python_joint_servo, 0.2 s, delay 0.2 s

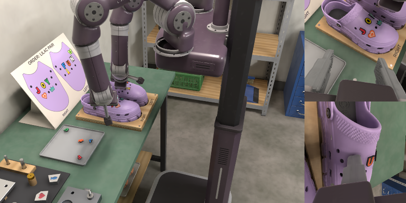R joints -49 80 9 86 122 -41 -88, 357 -32 111, 23 -58 -78, 15 -77 62, 0. L joints 42 40 58 90 -98 -44 -15, 320 220 192, 32 -64 -70, -91 -40 -5, 70. Torso joints 935. Base. Camera -174 1099 903, 26 -77 -58, -95 -31 -1
right.servo_j([-0.862, 1.399, 0.155, 1.501, 2.138, -0.715, -1.534])
right.gripper.move(0.000)
left.servo_j([0.739, 0.706, 1.004, 1.566, -1.710, -0.764, -0.263])
left.gripper.move(0.070)
torso.move(0.935)
base.move(0.000, 0.000, 0.000)

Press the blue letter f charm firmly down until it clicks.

right.servo_j([-0.869, 1.389, 0.156, 1.508, 2.136, -0.718, -1.523])
right.gripper.move(0.022)
